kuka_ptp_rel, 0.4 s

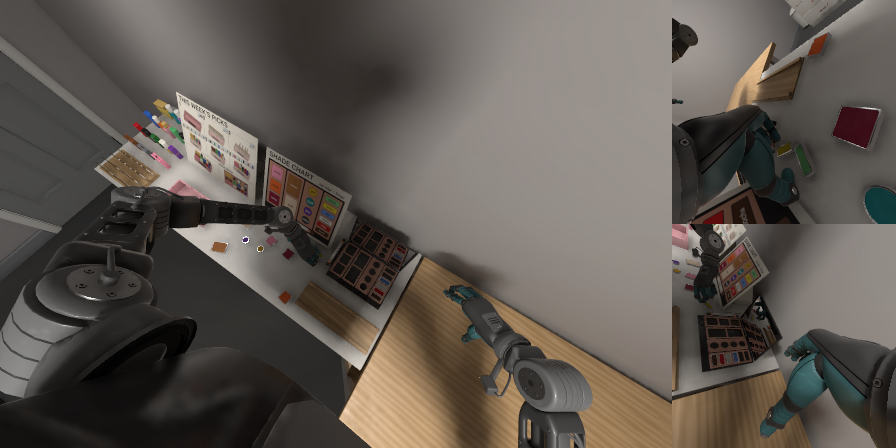R joints -16 43 -1 132 53 -68 -17, 379 -233 264, 0 1 -100, 70 71 1, 96, tips 15 -12 123, 21 106 124, 4 106 125, -13 107 122. L joints 22 56 -72 86 114 -40 -140, 338 232 18, 34 -24 -91, 54 84 -2, 30, tips 16 -16 107, 16 -78 108, 6 -44 74, -10 -40 66. Torso joints 717. Base. Head 35 69. Camera 206 32 896, 30 21 -93, 57 -82 0

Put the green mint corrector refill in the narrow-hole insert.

R: PTP_REL {A1 0.05, A2 -0.03, A3 -0.07, A4 -0.02, A5 -0.04, A6 0.01, A7 0.02}
L: PTP_REL {A1 -1.82, A2 0.35, A3 2.03, A4 -2.44, A5 2.66, A6 -2.48, A7 -6.50}
